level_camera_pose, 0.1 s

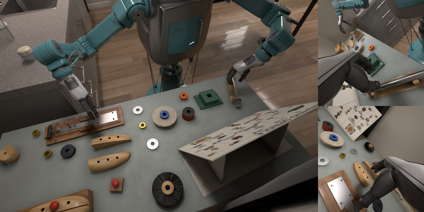R -301 505 393, 1 100 0, 60 0 -80, 96, tips 15 -12 123, 21 106 124, 4 106 125. L 330 567 564, 0 100 -1, 98 0 21, 32, tips 15 -23 124, 24 -70 125, 6 -70 125. Base. Camera 661, -4 80 60, 100 5 0
R425626348501600500560500420096t500500500i500500500m500500500 L583642391500600499598500521032t500500500i500500500m500500500 B500500500

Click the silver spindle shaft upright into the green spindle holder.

L585644391500600500600500505032m500499500
